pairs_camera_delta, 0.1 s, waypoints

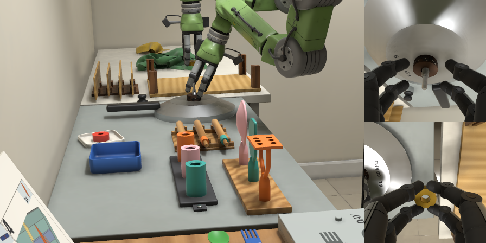R 33 -188 1893, 4 97 26, -8 -25 96, 3, tips 19 -9 146, 18 10 145, -18 10 146, -18 -10 145. L 43 -98 1755, -35 86 37, -24 30 -92, 50, tips 18 35 147, 18 -31 147, -18 -32 147, -18 32 147. Base. Camera 1236, -4 -97 -26

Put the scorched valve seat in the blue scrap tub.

R: position x=+0 y=+0 z=+0 rotation rx=+0.1 ry=-0.3 rz=-0.1 grip=-3 thumb thumb_x=-1 thumb_y=+9 thumb_z=-4 index index_x=+1 index_y=-11 index_z=-4 middle middle_x=+2 middle_y=-11 middle_z=-5 ring ring_x=+2 ring_y=+11 ring_z=-5 | L: position x=-5 y=+1 z=+2 rotation rx=-3.5 ry=+1.1 rz=-11.1 grip=-10 thumb thumb_x=+0 thumb_y=-4 thumb_z=+0 index index_x=+0 index_y=+9 index_z=-2 middle middle_x=+0 middle_y=+10 middle_z=-2 ring ring_x=+0 ring_y=-9 ring_z=-2 | base forward=+0 left=+0 turn_left=+0.0
